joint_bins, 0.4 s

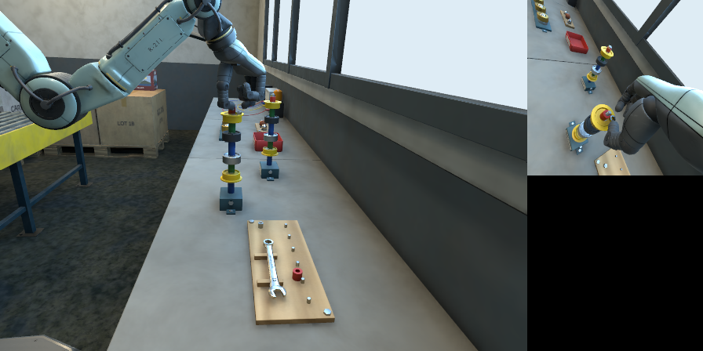R joints -2 32 100 20 -100 -24, 694 110 261, 0 0 -100, 81 59 0, 13, tips 22 33 129, 23 78 130, 8 52 89, -13 48 80. Torso joints 678. Camera 621 -691 394, 16 92 -35, 99 -16 5

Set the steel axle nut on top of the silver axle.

128 126 127 128 131 127 27 127 128 128 128 128 128 128 128 128 128 128 127 128
